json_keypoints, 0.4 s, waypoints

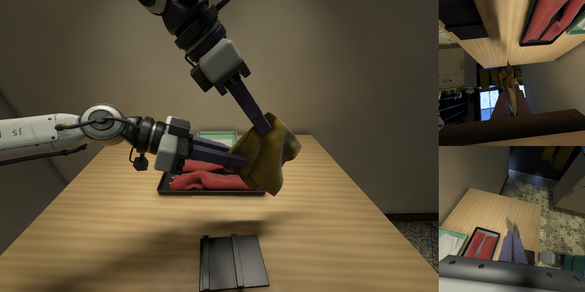R 455 -83 300, 8 -59 -80, -99 -14 0, 3. L 452 -41 219, 12 -92 -37, 99 13 0, 16. Base. Head 0 34. Camera 158 0 453, 82 0 -57, 0 -100 0
{"right": {"points": [445.5, -12.1, 395.7, 466.7, -81.6, 299.5, 444.2, -84.8, 299.5]}, "left": {"points": [437.5, 69.0, 264.1, 470.2, -38.9, 219.4, 434.4, -43.8, 219.4]}, "base": [0.0, 0.0, 0.000], "head": [0.000, 0.601]}

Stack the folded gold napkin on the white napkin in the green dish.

{"right": {"points": [445.5, -11.8, 395.7, 465.3, -81.5, 299.5, 445.5, -84.3, 299.5]}, "left": {"points": [437.4, 66.0, 262.0, 470.2, -41.9, 217.4, 434.4, -46.8, 217.4]}, "head": [0.001, 0.603]}
